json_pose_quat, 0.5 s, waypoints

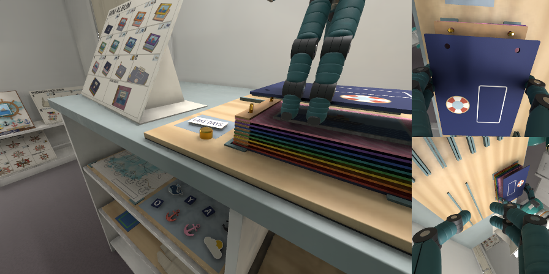R 517 -361 1017, -6 59 -80, -73 52 44, 27, tips 0 -23 145, 12 22 146, -12 21 146. L 416 -60 858, 0 -1 -100, 91 -41 0, 123, tips 0 71 146, 12 -69 147, -12 -69 147. Base. Head 13 25. Camera 180 21 898, 88 21 -42, 23 -97 0
{"right": {"position": [0.517, -0.361, 1.017], "rotation": [0.098, -0.386, 0.867, 0.298], "gripper": 0.027, "thumb": [0.000, -0.023, 0.145], "index": [0.012, 0.022, 0.146], "middle": [-0.012, 0.021, 0.146]}, "left": {"position": [0.416, -0.060, 0.858], "rotation": [0.003, 0.841, 0.541, -0.001], "gripper": 0.123, "thumb": [0.000, 0.071, 0.146], "index": [0.012, -0.069, 0.147], "middle": [-0.012, -0.069, 0.147]}, "base": [0.000, 0.000, 0.000], "head": [0.232, 0.434]}

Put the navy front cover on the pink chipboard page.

{"right": {"position": [0.517, -0.361, 1.016], "rotation": [0.098, -0.386, 0.867, 0.299], "middle": [-0.012, 0.022, 0.146]}, "left": {"position": [0.421, -0.044, 0.848], "rotation": [0.007, 0.839, 0.545, -0.002], "gripper": 0.109, "thumb": [0.000, 0.060, 0.149], "index": [0.012, -0.060, 0.149], "middle": [-0.012, -0.061, 0.149]}}
